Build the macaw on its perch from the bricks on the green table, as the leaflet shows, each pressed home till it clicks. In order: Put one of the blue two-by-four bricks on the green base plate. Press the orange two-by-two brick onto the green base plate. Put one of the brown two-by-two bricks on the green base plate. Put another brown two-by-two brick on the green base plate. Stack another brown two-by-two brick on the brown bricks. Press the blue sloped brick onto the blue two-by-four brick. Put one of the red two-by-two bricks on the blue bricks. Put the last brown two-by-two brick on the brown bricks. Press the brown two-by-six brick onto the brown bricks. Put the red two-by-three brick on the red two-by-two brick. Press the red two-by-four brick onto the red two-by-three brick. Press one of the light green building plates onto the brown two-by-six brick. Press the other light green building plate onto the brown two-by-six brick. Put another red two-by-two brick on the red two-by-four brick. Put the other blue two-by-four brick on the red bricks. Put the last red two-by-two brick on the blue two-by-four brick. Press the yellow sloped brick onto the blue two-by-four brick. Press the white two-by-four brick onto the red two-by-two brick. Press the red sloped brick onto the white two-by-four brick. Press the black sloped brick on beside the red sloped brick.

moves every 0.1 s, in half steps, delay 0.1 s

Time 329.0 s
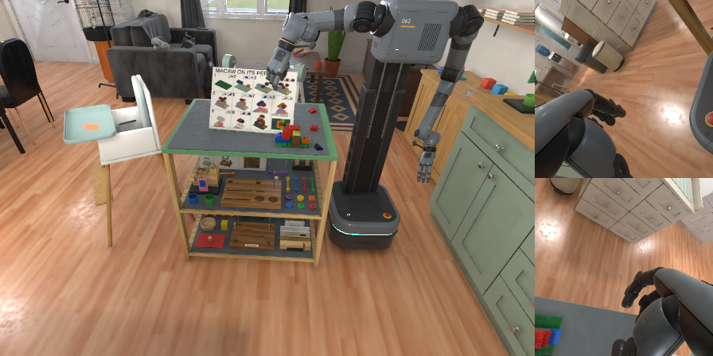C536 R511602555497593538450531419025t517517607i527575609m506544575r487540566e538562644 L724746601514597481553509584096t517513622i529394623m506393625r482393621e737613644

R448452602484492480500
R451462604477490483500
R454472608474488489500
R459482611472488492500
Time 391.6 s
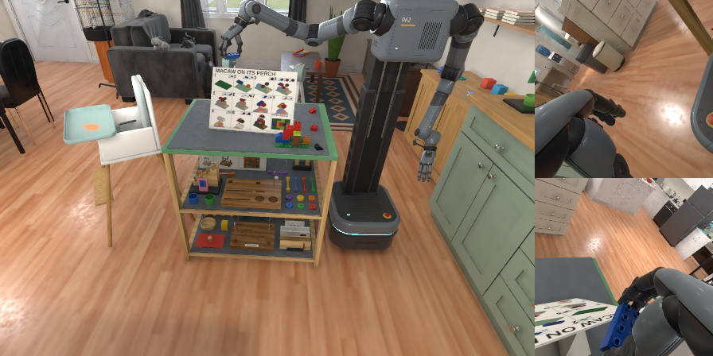C536 R458595634500600500418500442057t517511624i527584625m506584624r486543556e560577666 L724744601514597481553509584096t517513622i529394623m506393625r482393621e737612644

R579464431498462499500e510532488
R584472434499462497500
R586486434499462497500
R589502430499462497500
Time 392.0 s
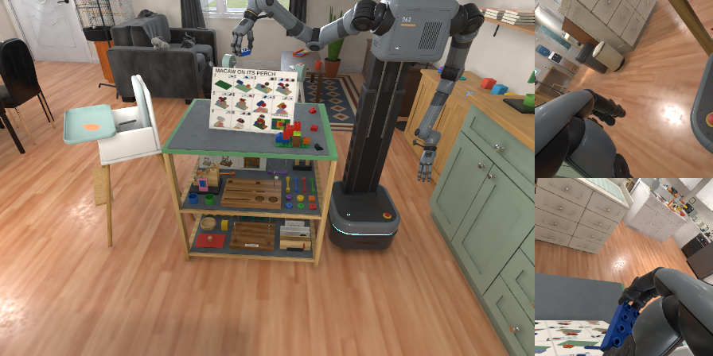C536 R475588619499600500438500421057t517510624i527584625m506584624r486543556e562582665 L724744601514597481553509584096t517513622i529394623m506393625r482393621e737612644

R586522431499462497500 L500500500
R582538429499464497500
R574554431498466499500
R567564431498466499500
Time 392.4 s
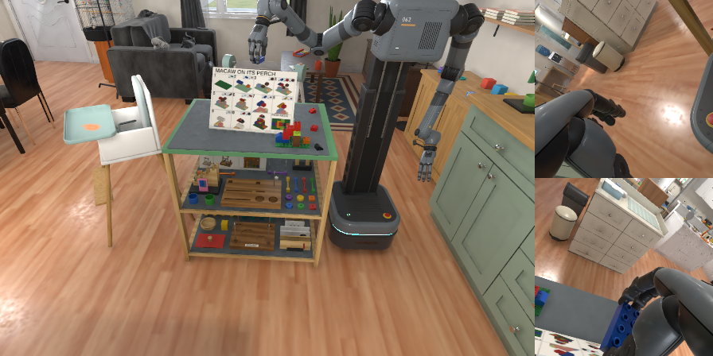C536 R494593604500600500462500408057t517511624i527584625m506584624r486543556e567588664 L724744601514597481553509584096t517513622i529394623m506393625r482393621e737612644

R564574432499468497500
R562578435501472498500
R559582436500474500500
R558586435498476499500
